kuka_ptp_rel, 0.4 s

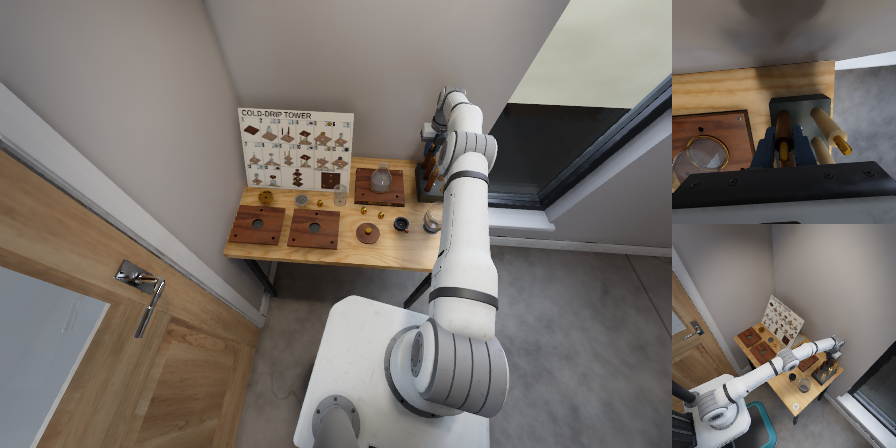R joints -2 78 33 0 69 -9, 818 24 127, 0 -1 -100, 20 -98 1, 21. Torso joints 548. Camera -11 169 844, 50 14 -86, 27 -96 0

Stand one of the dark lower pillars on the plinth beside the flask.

PTP_REL {A1 -1.58, A2 -7.97, A3 5.50, A4 0.00, A5 2.48, A6 1.56}
GRIP(16.3)
